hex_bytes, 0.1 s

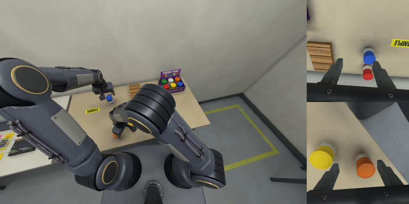R -202 664 228, -15 99 -3, -36 -8 -93, 76. L -311 559 451, -6 96 26, -97 0 -23, 59. Base. Head -1 55. Camera 788, 0 82 57, 100 0 0

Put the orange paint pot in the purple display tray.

76183B8168037BB6EC4EA800800800800800800760800800800800800
